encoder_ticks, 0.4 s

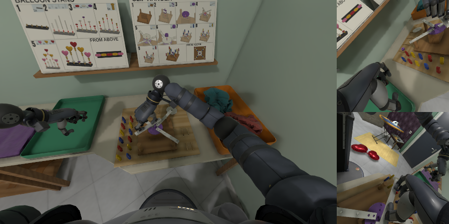R joints 60 3 -58 80 87 -93 -60, 436 102 174, 0 1 -100, -64 77 0, 24, tips 16 20 107, 17 73 107, 6 45 63, -10 42 56, -22 42 51. L joints 110 101 -115 118 86 -49 -4, 425 422 191, 1 0 -100, -93 37 -1, 30, tips 16 -16 107, 16 -78 107, 7 -43 74, -10 -40 66, -21 -39 60. Torso joints 708. Base. Head 0 49. Camera 128 0 636, 66 0 -75, 0 -100 0
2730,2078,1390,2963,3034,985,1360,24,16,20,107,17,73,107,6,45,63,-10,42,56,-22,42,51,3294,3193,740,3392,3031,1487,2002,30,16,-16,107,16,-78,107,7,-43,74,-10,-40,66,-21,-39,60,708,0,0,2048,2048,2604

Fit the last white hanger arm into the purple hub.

2751,2034,1267,2891,3100,1013,1214,9,17,25,105,18,67,105,6,45,63,-10,42,56,-21,41,51,3295,3193,740,3394,3030,1486,2005,30,15,-16,107,16,-78,107,7,-44,73,-10,-40,66,-21,-39,60,707,0,0,2048,2048,2604
